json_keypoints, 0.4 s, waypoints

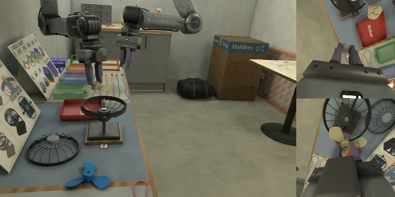R 349 -16 200, 12 10 -99, 64 -77 0, 30. L 231 106 239, 17 -10 -98, -49 -87 0, 26. Base. Camera 1273 65 514, -92 13 -38, 11 99 7
{"right": {"points": [334.7, -27.0, 319.1, 332.6, 3.5, 200.4, 364.7, -34.6, 200.5]}, "left": {"points": [210.3, 118.3, 356.4, 219.7, 86.6, 238.8, 241.8, 126.4, 238.6]}, "base": [0.0, 0.0, 0.000]}

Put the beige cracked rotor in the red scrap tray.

{"right": {"points": [236.8, -80.6, 305.4, 242.6, -60.2, 186.8, 257.4, -74.6, 186.8]}, "left": {"points": [210.6, 118.6, 356.3, 226.3, 97.9, 238.7, 236.2, 115.8, 238.7]}}
